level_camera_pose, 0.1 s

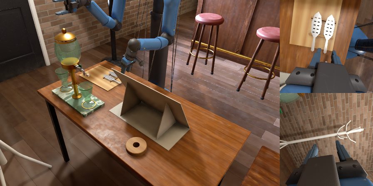R -481 342 1302, -58 0 -82, 0 -100 0, 62. L -87 729 1234, -27 94 22, 63 1 78, 36. Base. Camera 1551, 1 59 80, 100 -2 0
R380585575442500418500400500062 L478682559473594522563501578036 B500500500

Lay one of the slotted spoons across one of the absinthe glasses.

L478683559
